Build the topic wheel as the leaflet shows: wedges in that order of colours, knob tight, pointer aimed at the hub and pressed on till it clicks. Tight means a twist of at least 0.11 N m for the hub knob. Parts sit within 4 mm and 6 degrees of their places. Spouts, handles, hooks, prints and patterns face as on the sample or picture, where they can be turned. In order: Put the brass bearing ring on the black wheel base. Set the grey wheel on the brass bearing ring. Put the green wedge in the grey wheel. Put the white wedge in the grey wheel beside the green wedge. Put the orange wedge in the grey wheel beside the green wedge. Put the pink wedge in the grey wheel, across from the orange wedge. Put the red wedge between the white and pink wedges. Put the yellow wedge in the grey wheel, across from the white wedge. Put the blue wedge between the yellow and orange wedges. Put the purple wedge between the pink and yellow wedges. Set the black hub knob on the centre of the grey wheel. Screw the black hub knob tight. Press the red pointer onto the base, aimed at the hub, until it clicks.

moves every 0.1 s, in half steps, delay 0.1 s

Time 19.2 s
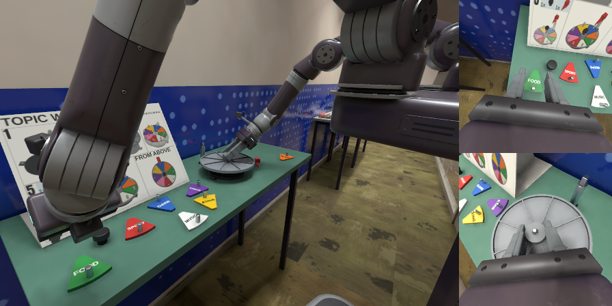C519 R498573452426565482476499597038e579483440 L434562328446570547566501575040e498463316

hold
hold
hold
hold
hold
R508490503500502500500 L504504501500504500500
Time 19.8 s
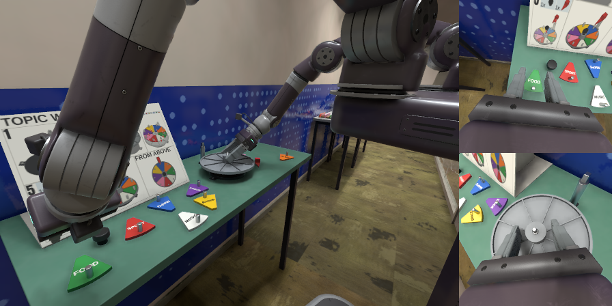C519 R498574452426565482476499597062e579484440 L434562328446570547566501575040e498463316

R519480509500504500500 L506508499498510499500
R540472519500508497500 L507512497497516498500
R562466530500510497500 L508518499495522496500
R579466540501514496500 L513522499494528495500
R589468545501516496500 L514526498494532495500
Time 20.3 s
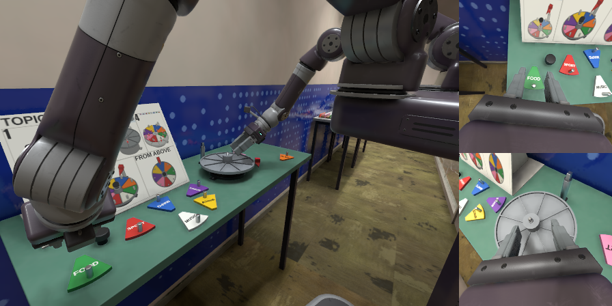C519 R511566458426566489484499599062e586471442 L436566327457573553578501562040e497468315

R594472548501516496500 L515528496494532495500
R595476549499516494500 L514530498494530495500
R594478548499518494500 L512532497492526497500
R594478548499518494500 L510532497494520498500
R596480548500516493500 L506526499497512500500
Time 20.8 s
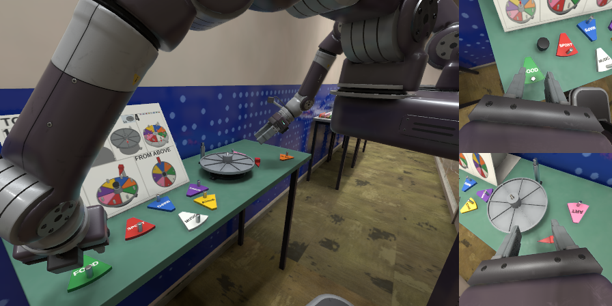C519 R536558472428569501500499600062e600458448 L439574326475578557592500539040e495478314

R598482549500518493500 L503520500
R596484548499518494500 L503512500
R595482549499518494500 L502504501498500499500
R595482549499516494500
R596484548499516494500 L500500500
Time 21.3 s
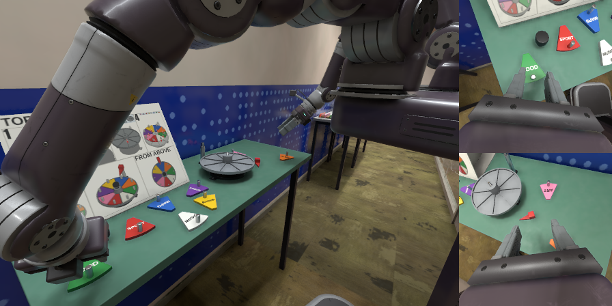C519 R560553483432572511515499599062e612450451 L439577326477579557593501537040e494481314

R598484549499518494500
R598484549499518494500
R598484549499518494500
R598486549497518493500
R595486549497518493500
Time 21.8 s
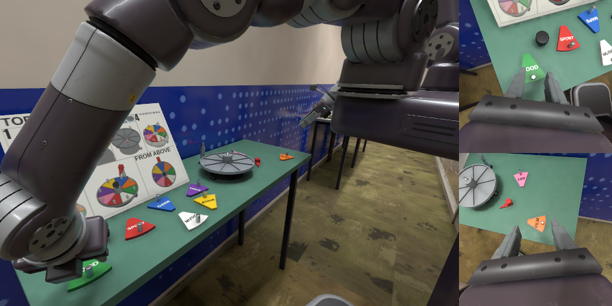C519 R589548498439576522533499595062e631442456 L439577326477579557593501537040e494481314

R592486547499518494500
R581490541498516496500
R567496534498512496500
R545502523500508497500
R526504512
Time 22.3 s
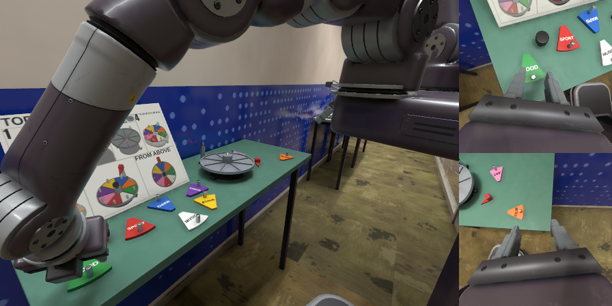C519 R608545507444578528544499590062e641440458 L439577326477579557593501537040e494481314

R512504504
R503504502500502500500
R502502501
hold
L502504501
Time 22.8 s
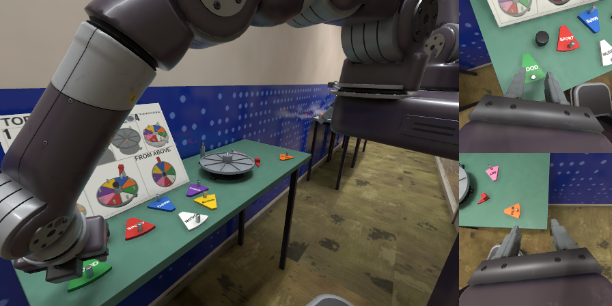C519 R609545508445578529545499589062e642440458 L439577326477579557593501537040e494481314

L499518504502500501500
L494532508
L494534508
L498530506499498502460
L500520503
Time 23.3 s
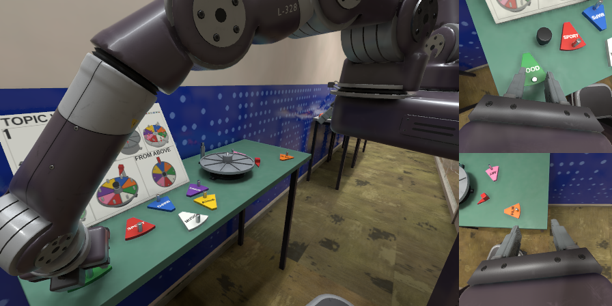C519 R609545508445578529545499589062e642440458 L438584328476578557593501538022e494489315

L502510501
L500506500500500500500
hold
hold
L502494501
L504476505500498500500
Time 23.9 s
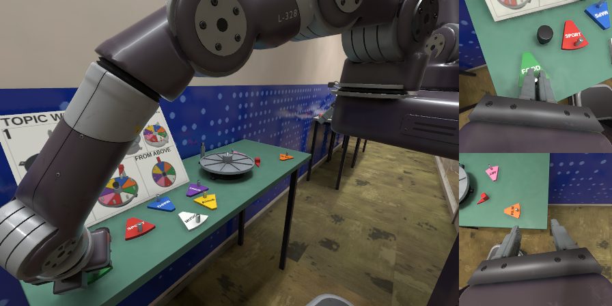C519 R609546508445578529545499589062e642440458 L438584328476578557593501538010e494489315

L509450519497494498500
L519434536494488498500
L532432555491482496500
L540440571490476493500
L544450579491474491500
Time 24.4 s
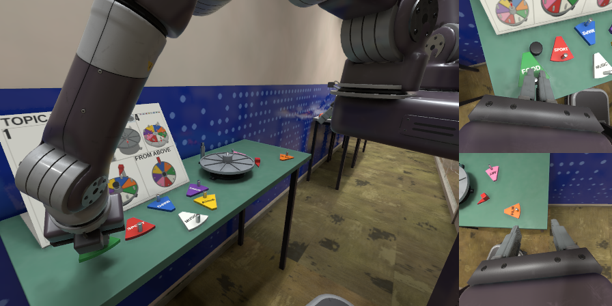C519 R609545508445578529545499589062e642440458 L442571336471581551589502546010e494468320

L546458583491474491500
L549466585491472491500
L553470588491470491500
L553474588491470491500
L551476589494470491500e542460585
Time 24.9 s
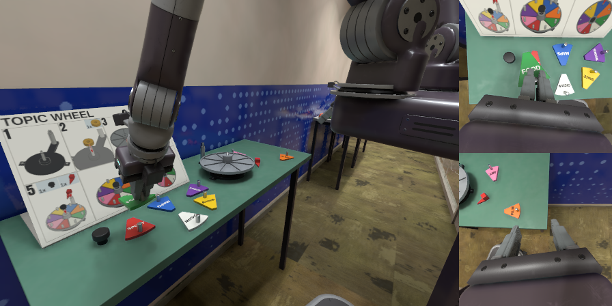C519 R609545508445578529545499589062e642440458 L455559361465588533571501571010e504445346

L550480588496472492500e542470582
L550482588496472492500
L550484591497470493500
L549484590498470496500
L550486591500470497500
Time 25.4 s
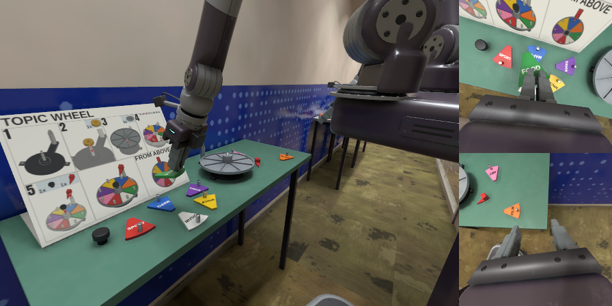C519 R609545508445578529545499589062e642440458 L469554386464591519548501588010e522441366

L553488590501468498500
L553490590503468500500e565526530
L549490590503470502500e526502549
L545492592502470504500e517498559
L545492592502470504500e516504563
